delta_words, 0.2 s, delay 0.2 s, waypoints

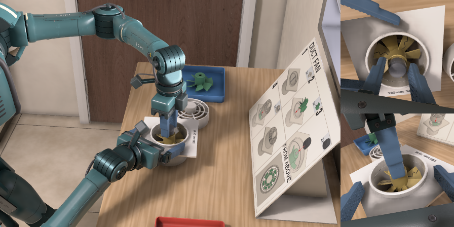R -16 862 1011, 54 28 79, 82 0 -57, 110. L 4 848 1040, 1 100 0, 43 -1 90, 36. Base. Camera 941, 0 61 79, 100 -1 0

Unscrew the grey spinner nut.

R down 15 near 1 tipnear 2 tipleft 1 L right 1 down 1 tipaway 0 close 36 B500500500
